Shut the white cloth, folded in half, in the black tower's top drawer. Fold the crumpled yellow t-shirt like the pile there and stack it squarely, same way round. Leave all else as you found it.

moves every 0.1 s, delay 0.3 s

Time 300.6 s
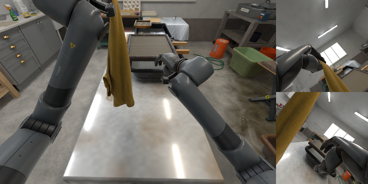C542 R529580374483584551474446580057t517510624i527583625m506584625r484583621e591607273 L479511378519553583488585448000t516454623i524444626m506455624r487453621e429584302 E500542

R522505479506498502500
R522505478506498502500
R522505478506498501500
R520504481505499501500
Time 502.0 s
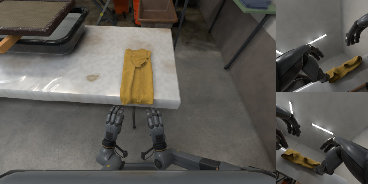C555 R516650318477511597500401511063t517507623i527586625m506586624r484586621e592614247 L479649321528510595500599490062t517492624i527414625m506413624r484413621e438617209 E500555

R506502519502500500500
R505502519
R504502517501500500500
R502501515
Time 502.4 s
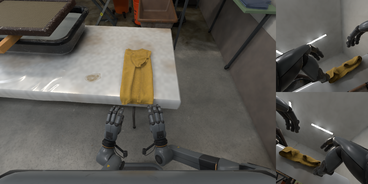C555 R518651324477509597500400509074t517501623i528592625m506592624r483592621e590614251 L479649320528510595500599490062t517492624i527414625m506413624r484413621e438617209 E500555

R501500513
R500500512
R500500511
R500500510
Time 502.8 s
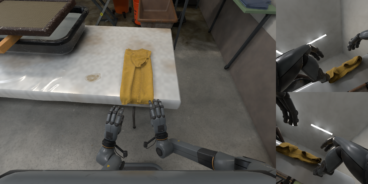C555 R519651332477507597500400507074t517501623i528592625m506592624r483593621e589614255 L479649320528510595500599490062t517492624i527414625m506413624r484413621e438617209 E500555

R500499508
R500499506
R501500503
R501500502
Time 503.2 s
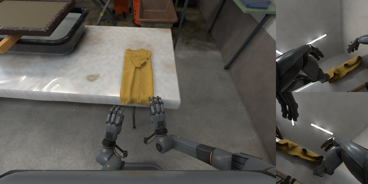C555 R519651336477507597500400507074t517501623i528592625m506592624r483593621e587614257 L479649320528510595500599490062t517492624i527414625m506413624r484413621e438617209 E500555

hold
hold
hold
R499500500t500507500i499494500m500495500r500496500
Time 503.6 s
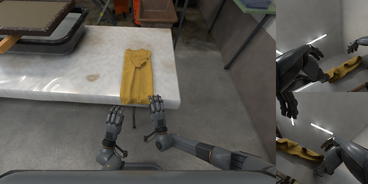C555 R519651338477507597500400507075t517501623i528592625m506592624r483593621e587614258 L479649321528510595500599490062t517492624i527414625m506413624r484413621e438617209 E500555

R499499500
R499498500m500495500
R499498500t500506500i499495500m500495500r500496500
R499498501t499506500i499495500m500495500r500496500
R498498501t500506500i499495500m500495500r500496500
R499498500t500506500i500495500m500495500r500496500
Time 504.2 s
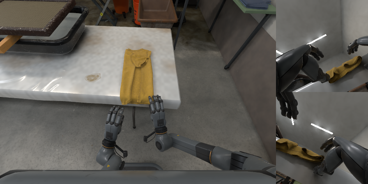C555 R519651338477507597500400508064t517506623i527586625m506587624r484589621e588614257 L479649321528510595500599490062t517492624i527414625m506413624r484413621e438617209 E500555

R499498500i500495500m500495500r500495500
R499498501t500505500i500495500m500495500r500495500
R499498501t499504500i500495500m500495500r500495500
R499498500t500505500i500495500m500495500r500495500
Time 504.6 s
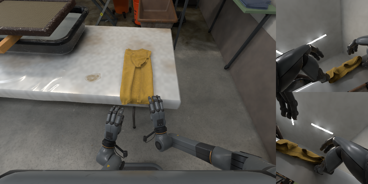C555 R519650337477508597500400508053t517511623i527580625m506581624r484584621e588614257 L479649321528510595500599490062t517492624i527414625m506413624r484413621e438617209 E500555

R499498500i500495500m500495500r500495500
R499498501t500504500i500495500m500495500r500495500
R499498500t500504500i500495500m500496500r501494500
R498497500t500504500i500495500m500496500r501494500
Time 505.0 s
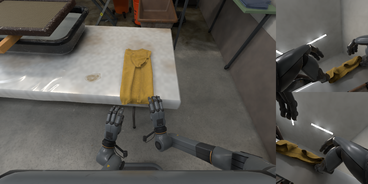C555 R518649337477507597500400508043t517515623i526574625m506575624r485578621e588614257 L479649321528510595500599490062t517492624i527414625m506413624r484413621e438617209 E500555

Rt500505500i500495500m500496500r501494500
Rt500504500i500495500m500496500r501494500
Rt500504500i500495500m500496500r501494500
Rt500504500i500495500m500496500r501494500
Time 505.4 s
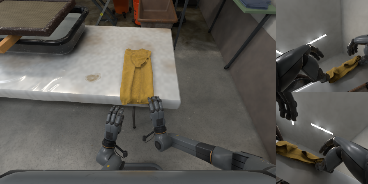C555 R518648337477507597500400507034t517519623i525568625m506569624r485571621e588613257 L479649320528510595500599490062t517492624i527414625m506413624r484413621e438617209 E500555

Rt500504500i500495500m500496500r501494499
Rt500504500i500495500m500496500r501494499
Rt500505500i500495500m500495500r501494500
Rt500505500i500495500m500495500
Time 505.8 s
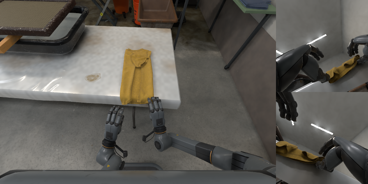C555 R518648337477507597500400507024t517523623i525562625m506565624r486564621e588614257 L479649320528510595500599490062t517492624i527414625m506413624r484413621e438617209 E500555

Rt500505500i499495500m500495500r500495500
Rt500505500i499494500m500495500r501494500
Rt500505500i499494500m500495500r501494500
Rt500505500i499494499m500495500r500495500
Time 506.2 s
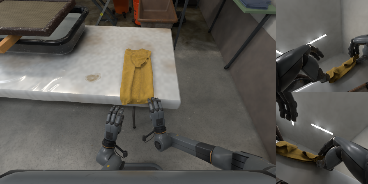C555 R518648337477507597500400507013t517528623i524556625m506559624r487557621e588614257 L479649320528510595500599490062t517492624i527414625m506413624r484413621e438617209 E500555

Rt499505500i500495499m500495500r500495500
Rt500506500m500495500
Rt500507500m500494500
Rt501511497i500494498m500497498
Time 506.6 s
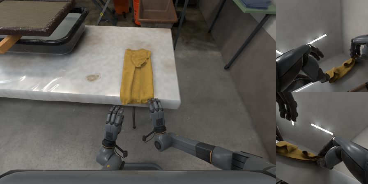C555 R518648337477507597500400507004t517532624i524551625m506554625r487551621e588614257 L479649320528510595500599490062t517492624i527414625m506413624r484413621e438617209 E500555

Rt503526490i499485493m500492495
Rt505539481i498478489m500487493 Lt500502500i500498500m500498500r500498500
R500499499t506542478i498475487m500485492 L501501502t500505500i500495500m500495500r500495500
R500497499 L502502504e497502507
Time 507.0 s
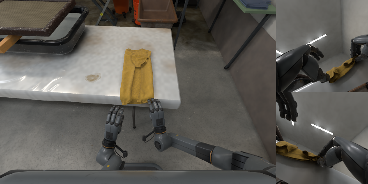C555 R518648337477507597500400507001t517534625i524550625m506552625r487548621e588614257 L479649320528510595500599490062t517492624i527414625m506413624r484413621e438617209 E500555

R500497498 L504503507e495503510
R500496497501499500500 L505504509e496504513
R499495496 L505505510501500501500e496505515
R499494496 L506505511e495505518
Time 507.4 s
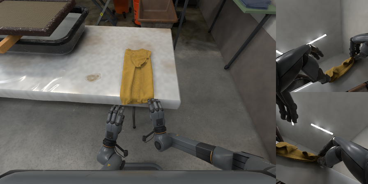C555 R517648337477507597500400507000t517535624i524550625m506552626r487548621e589613257 L480650322528510595500599490071t517497624i528409625m506409624r483409622e438617210 E500555

R500494495 L506505512501501500500e498505518
R500494495t505540479 L506505512e503504516
R500495496 L506505511501500500500e503504514
R499495497 L506504509e500503514
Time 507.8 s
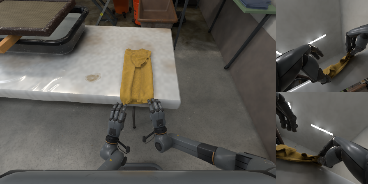C555 R517645335476506597500400507000t517535624i524550625m506552626r487548621e591613256 L483652327528508596499600492072t517497624i528409625m506409624r483409621e436620218 E500555

R499496497 L504503507e498502512
R500497497 L502503505e498501509
L501502503e498501505
hold
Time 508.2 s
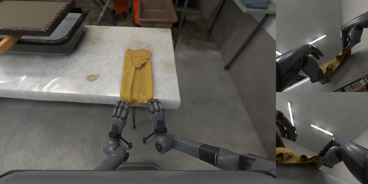C555 R517643333476507597500400507000t517536624i524550625m506552626r487548621e592612255 L485654331528507596500600493072t517497624i528409625m506409624r483409621e436621225 E500555

hold
hold
hold
hold
L500500501
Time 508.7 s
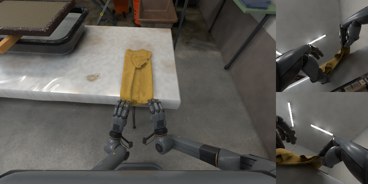C555 R517643333476506597500400507000t516536624i524550625m506552626r487548621e593612255 L485654332528507596500600492072t517497624i528409625m506409624r483409621e436621226 E500555

L501501504
L501501506
L501501507
L501501508501500500500
L501500509
L500500510
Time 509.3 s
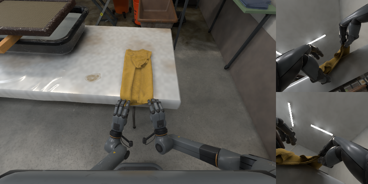C555 R517643333476506597500400507000t516536624i524550625m506552626r487548621e593612255 L486654334528507596500600493072t517497624i528409625m506409624r483409621e437622228 E500555

L500500509
L499497509
L497495508
L496494505
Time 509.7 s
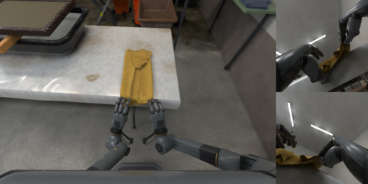C555 R517643333476506597500400507000t516536624i524550625m506552626r487548621e593612255 L486655338528506596500600494072t517497624i528409625m506409624r483409621e438622232 E500555

L497493502
L497493500
L496492500
L496492500
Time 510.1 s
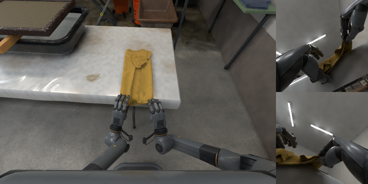C555 R517643333476506597500400507000t516536624i524550625m506552626r487548621e593612255 L485653341528506596500600493072t517497624i528409625m506409624r483409621e437622232 E500555

L497491500
L497491499
L496491499
L496490499
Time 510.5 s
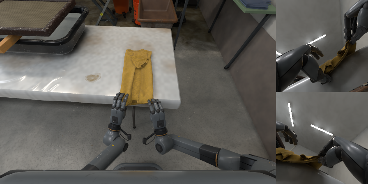C555 R517643333476506597500400507000t516536624i524550625m506552626r487548621e593612255 L483649341528507596499600493072t517497624i528409625m506409624r483409621e435622230 E500555

L497491500
L498493500
L499495500
L499497500
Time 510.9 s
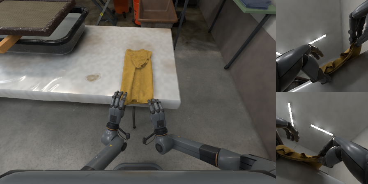C555 R517643333476506597500400507000t516536624i524550625m506552626r487548621e593612255 L482645341528507596499600493072t517497624i528409625m506409624r483409621e433621227 E500555

hold
hold
hold
hold
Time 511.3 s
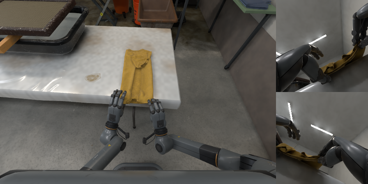C555 R517643333476506597500400507000t516536624i524550625m506552626r487548621e593612255 L481643341528507596499600493072t517497624i528409625m506409624r483409621e433621226 E500555

L500501500t500495500i500505500m500505501r500504499
hold
L500502499t500495500i500505500m500505500r500504500
L500502499t500495500i500505500m500505500r500505500
L500502500t500496500i500505500m500505500r500505500
L500501500t500496500i500505500m500505500r500505500
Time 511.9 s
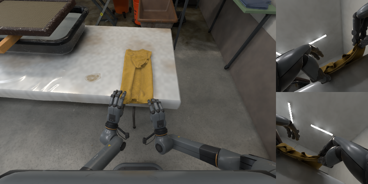C555 R517643333476506597500400507000t516536624i524550625m506552626r487548621e593612255 L481643341528506596500600493064t517493624i527413625m506413625r484412621e433621226 E500555

L500502500t500496500i500505500m500505500r500505500
L500502499t500496500i500505500m500505500r500505500
L500502499t500496500i500505500m500505500r500505500
L500502500t500496500i500505500m500505500r500505500
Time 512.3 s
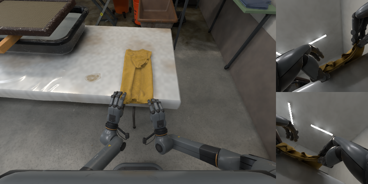C555 R517643333476506597500400507000t516536624i524550625m506552626r487548621e593612255 L481644341528506596500600493054t517489624i527419625m506418625r484418621e433621227 E500555

L500502500t500496500i500505500m500505500r500505500
Lt499496500i500505500m500505500r500505500
L500502500t499496500i500505500m500505500r500505500
Lt500496500i500505500m500505500r500505500
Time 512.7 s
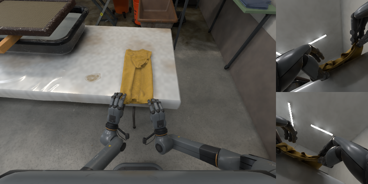C555 R517643333476506597500400507000t516536624i524550625m506552626r487548621e593612255 L481645341528506596500600493044t517485624i526425625m506425625r485424621e433621227 E500555

L500502500t500495500i500505500m500505500r500505500
Lt500495500i500505500m500505500r500505500
Lt500495500i500505500m500505500r500505500
L499500500t500495500i500505500m500505500r500505500
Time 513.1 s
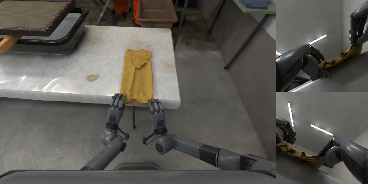C555 R517643333476506597500400507000t516536624i524550625m506552626r487548621e593612255 L481646340528506596500600493033t517480624i526431625m506431625r485430621e433621228 E500555

Lt500495500i500505500m500505500r500505500
Lt500495500i500505500m500505500r500505500
Lt500495500i500505500m500505500r500505500
Lt500495500i499505500m500506500r500505500
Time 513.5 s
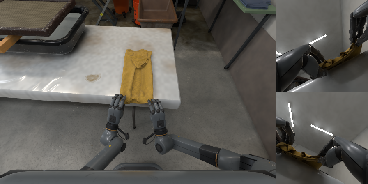C555 R517643333476506597500400507000t516536624i524550625m506552626r487548621e593612255 L481646340528506596500600493022t517475624i525437625m506437625r486436621e433621228 E500555

Lt500494500i499506500m500506500r500505500
Lt500494500i499506500m500506500r500505500
Lt500494500i499506500m500506500r500505500
Lt500493499i499507499m500506499r500505500
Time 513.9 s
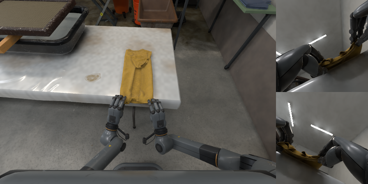C555 R517643333476506597500400507000t516536624i524550625m506552626r487548621e593612255 L481646340528506596500600493010t517469624i524442625m506443625r486442621e433621228 E500555

Lt500492499i499507498m500507499r500505500
Lt501489497i499507498m500505498r501506500
Lt503473490i499515494m500509495
Lt505460481i498523489m500513492
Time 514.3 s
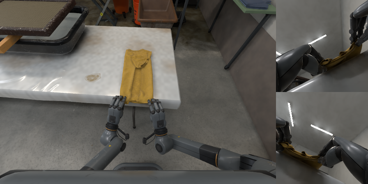C555 R517643333476506597500400507000t516536624i524550625m506552626r487548621e593612255 L481646340528506596500600493003t517467625i524447626m506447626r487447621e433621228 E500555

Lt506457478i498525488m500515492
Lt506458478
hold
Lt506457478i498525488
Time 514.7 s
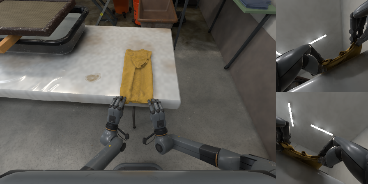C555 R517643333476506597500400507000t516536624i524550625m506552626r487548621e593612255 L481646340528506596500600493001t516466625i524449625m506448626r487453621e433621228 E500555

hold
Le506500497
Le517501493
L501500500e526502490
Le529501490
Le529500492
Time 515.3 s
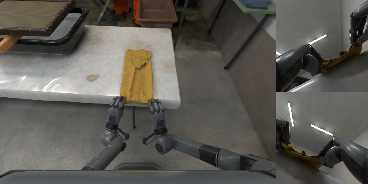C555 R517643333476506597500400507000t516536624i524550625m506552626r487548621e593612255 L481647340528506596500600493001t516466625i524449625m506448626r487453621e437621226 E500555

L500499500e529499495
R499499500499500500500 L500498499499500500500e524498494
R499497499497500500500 L499495497498500500500e515497490
R500496498495501500500 L498493495496500500500e508496485
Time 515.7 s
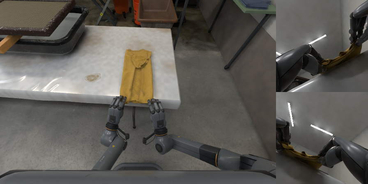C555 R517643333476506597500400507000t516536624i524550625m506552626r487548621e593612255 L481647340528507596499600493001t516466625i524449625m506448626r487453621e449621223 E500555

R500494498494501500500 L498490494493500500500
R499492498492500501500 L497487492491500500500
R499490498490500501500 L497484491491500500500
R499489498490500500500 L498483492490500500500
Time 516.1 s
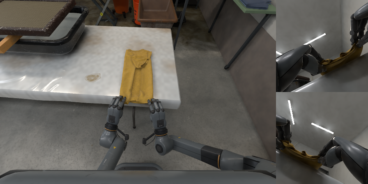C555 R517641333477513596500401513000t516536624i524550625m506552626r487548621e595611253 L480644339528513595499599486001t516466625i524449625m506448626r487453621e454620216 E500555

R499488498490500500500 L498483493489500500500
R500487498489500500500 L498483494489500500500
R500487499489500501500 L499483496490500500500
R500486499490500501500 L500483498490500500500
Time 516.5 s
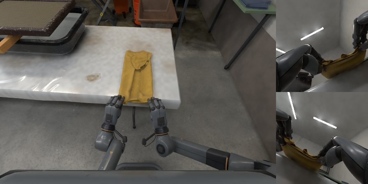C555 R517637332477528593501404529000t516536624i524550625m506552626r487548621e601608250 L479637335528528592499596471000t515465624i524449625m506448626r487453621e455615205 E500555

R500485499490500500500 L499483499490500500500
R500484499489500500500 L500482499489500500500
R500483499489500500500 L500482500489500501500
R500481500490500501500 L500482500490500501500
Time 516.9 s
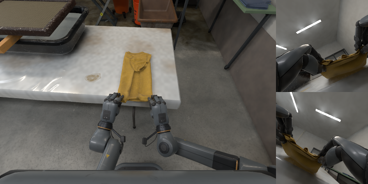C555 R517632331477542587501410544000t516536624i524550625m506552626r487548621e605605246 L479631334528542586499590456000t515465624i524450625m506448626r487453621e455612199 E500555

R500482500490500501500 L500483500490500500500
R500481500490500500500 L499482500489500500500
R500481500490500500500 L500482500489500501500
R500482501489501500500 L500483501489500501500
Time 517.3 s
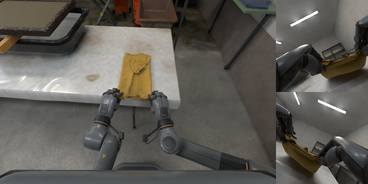C555 R517624331476556579502419558000t516536624i524550625m506552626r487548621e608603242 L479623333528556578499581442000t515465624i524450625m506448626r487453621e455610196 E500555

R500483501489501500500e501499503 L500483502489501500500
R500483503490500501500 L500483503489501500500e485509514
R500483505490500501500 L500484504489500500500e481512520
R500483506489500500500 L500484506489500501500e479514526
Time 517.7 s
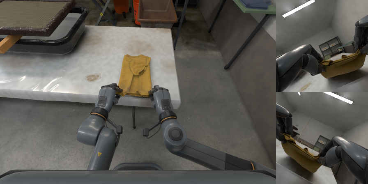C555 R517617331476568569502430571000t516536624i524550625m506552626r487548621e609602242 L479616334528568567498570429000t515465624i524450625m506448626r487453621e453612198 E500555

R500483507489500500500 L500484507489500501500e478515533
R500485508490501500500 L500485508490500500500e480513536
R501487508491501500500 L500487508491500500500e485511535
R500489506493500500500 L500489506492501501500e489508532
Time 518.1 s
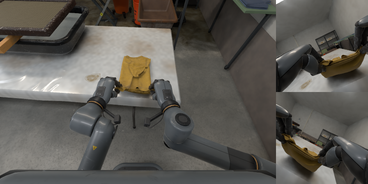C555 R517610333475578557502442581000t515536624i524550625m506552626r487548621e609601247 L479610336527579555498558419000t515465624i524450625m506448626r487453621e444618209 E500555

R500491505495500500500 L500492504494501501500e490505526
R500494503496500500500 L500494503496500500500e492503517
hold
hold
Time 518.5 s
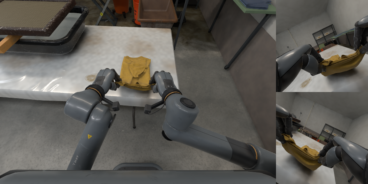C555 R517606336475584548503451587000t515536624i524550625m506552626r487548621e607601254 L479605338527585546498548412000t515465624i524450625m506448626r487453621e439621223 E500555

hold
hold
hold
hold
hold
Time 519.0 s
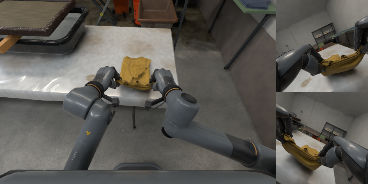C555 R517605336475585546503453588000t515536624i524550625m506552626r487548621e607601255 L479605339528585545498547412000t515465624i524450625m506448626r487453621e438621225 E500555

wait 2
B502500500
B512500500
B528500500
B541500500
B545500500
B541500500
